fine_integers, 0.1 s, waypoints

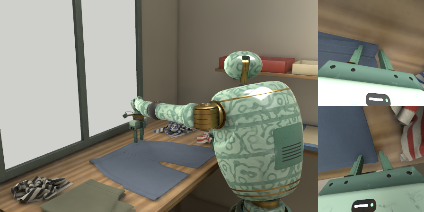R 375 -48 19, 0 0 -100, 39 -92 0, 46. L 730 229 15, 0 1 -100, 39 -92 -1, 46. Base. Camera -889 1133 685, 81 -53 -25, -54 -84 -1
37465,-4846,1905,30775,6230,48,4603,73031,22928,1452,-30675,-6237,4,4611,0,0,0

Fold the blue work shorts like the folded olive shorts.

37422,-4851,1416,30759,6362,55,4602,73066,22938,727,-30711,-6230,10,4601,-33,-38,0
